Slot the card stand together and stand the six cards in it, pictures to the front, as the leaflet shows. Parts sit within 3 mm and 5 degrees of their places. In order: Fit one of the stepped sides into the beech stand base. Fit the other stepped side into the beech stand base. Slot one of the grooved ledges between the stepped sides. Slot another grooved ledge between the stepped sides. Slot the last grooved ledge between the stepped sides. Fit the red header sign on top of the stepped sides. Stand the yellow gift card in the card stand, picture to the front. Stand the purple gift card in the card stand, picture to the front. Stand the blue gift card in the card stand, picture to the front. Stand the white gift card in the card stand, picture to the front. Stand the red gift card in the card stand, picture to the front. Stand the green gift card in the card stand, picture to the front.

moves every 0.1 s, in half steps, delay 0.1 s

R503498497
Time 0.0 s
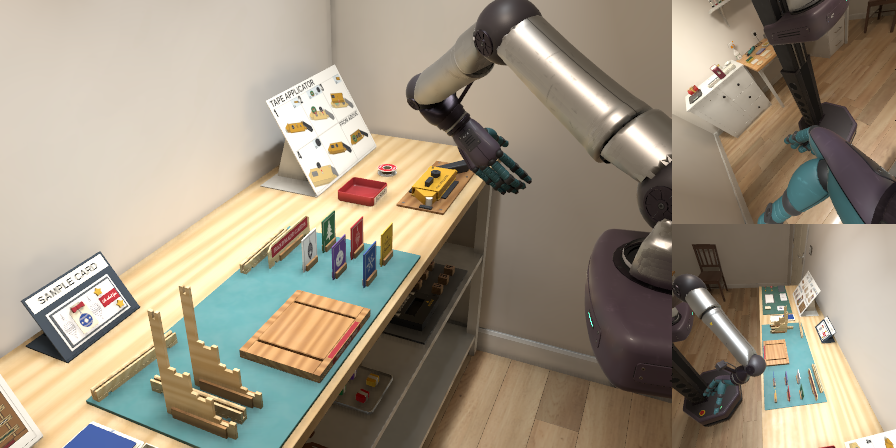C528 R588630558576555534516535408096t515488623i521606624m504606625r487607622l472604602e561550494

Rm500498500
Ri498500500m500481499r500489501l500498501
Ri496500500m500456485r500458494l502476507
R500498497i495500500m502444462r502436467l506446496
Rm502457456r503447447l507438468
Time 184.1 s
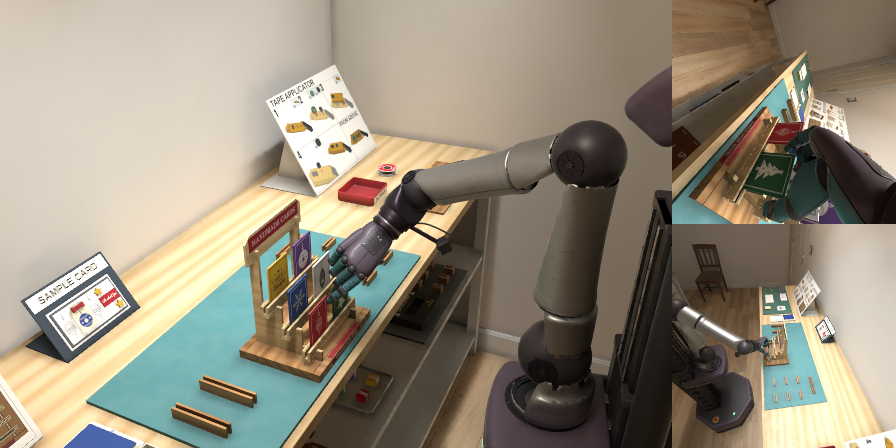C528 R496670506447580527454500411052t514501624i515592625m506543571r490541562l478540557e583586457

Rm500500502r500500502
Rr500500502
Rr500500502
hold
hold
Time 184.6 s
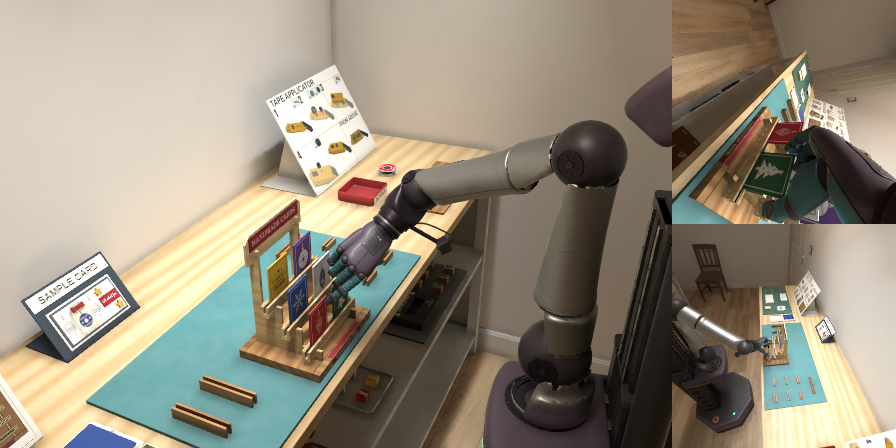C528 R496670506447580527454500411052t515501624i515593625m506543574r490541566l479539560e583586457

hold
R501500501
hold
R500500503
hold
R501500501
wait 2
R511484497
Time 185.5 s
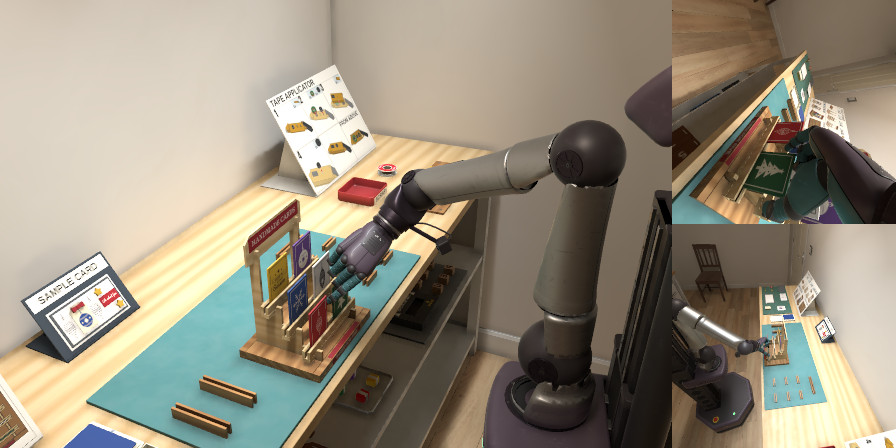C528 R496670506447580527454500411052t515501624i515593625m506543574r490541566l479539560e583586458

R522466491
R531446487499498499500
R533432485498500496500
R528414493497500492500
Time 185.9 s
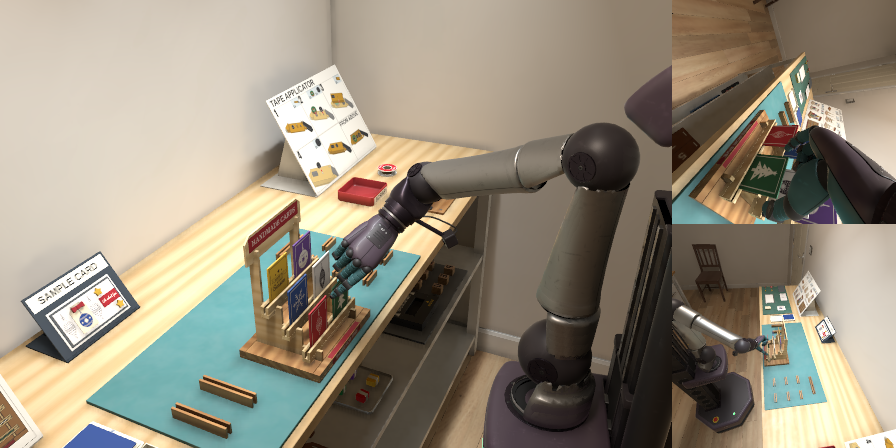C528 R499665504447581527454500411052t515501624i515593625m506543574r490541566l479539560e586586455

R520398499492500488500
R512392508492500485500
R506396511491500483500
R503414511494502486500
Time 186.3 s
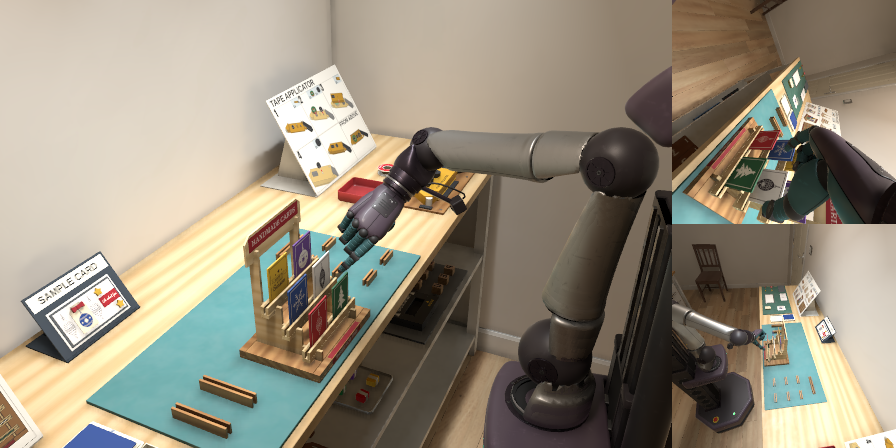C528 R503649504452584524454500411052t515501624i515593625m506543574r490541566l479539560e591587451

R503434508494502489500
R503458506
R502476504
R501488501499500499500
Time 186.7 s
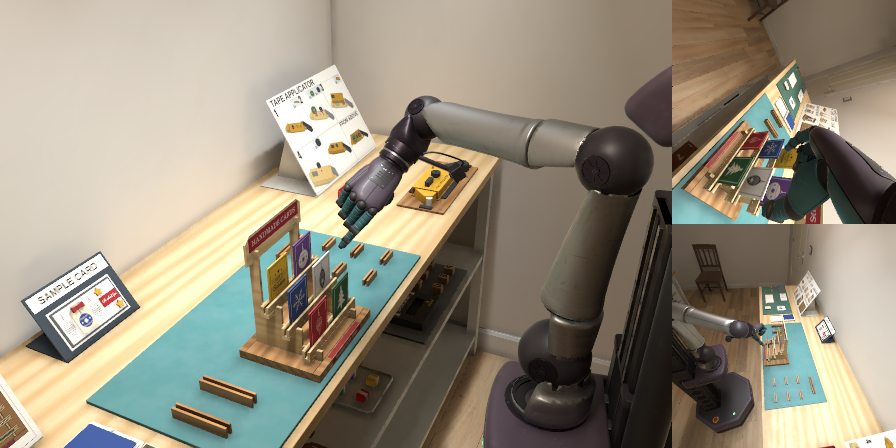C528 R503639505458588522454500411052t515501624i515593625m506543574r490541566l479539560e590587452

hold
hold
hold
hold
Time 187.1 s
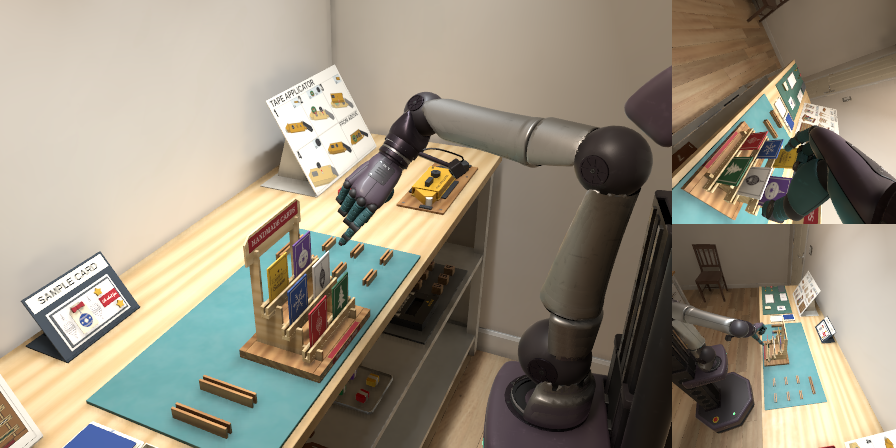C528 R503638505458588522454500411052t515501624i515593625m506543574r490541566l479539560e590587452

hold
hold
hold
hold
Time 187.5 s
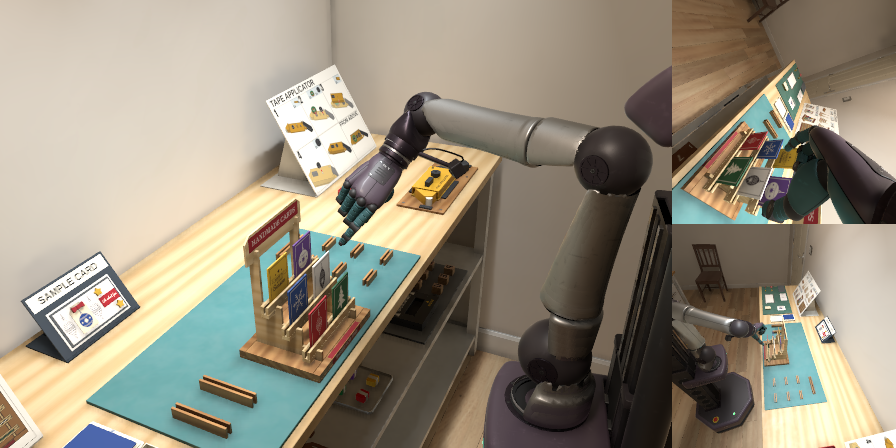C528 R503638505458588522454500411052t515501624i515593625m506543574r490541566l479539560e590587452

hold
hold
hold
hold
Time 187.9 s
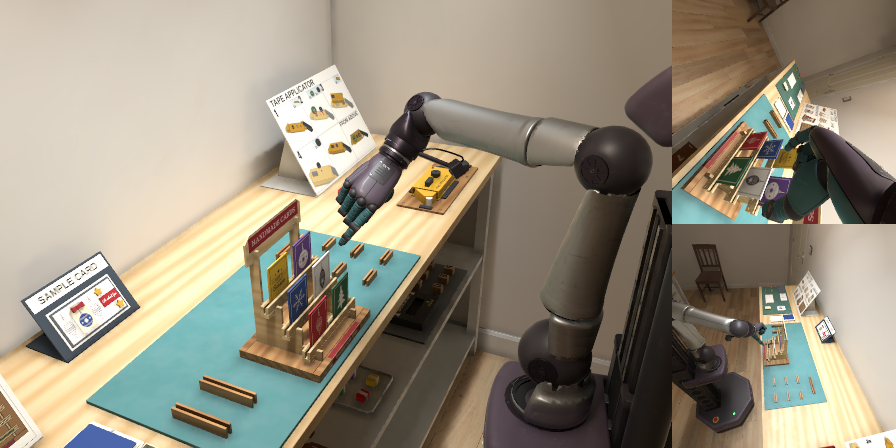C528 R503638505458588522454500411052t515501624i515593625m506543574r490541566l479539560e590587452

done
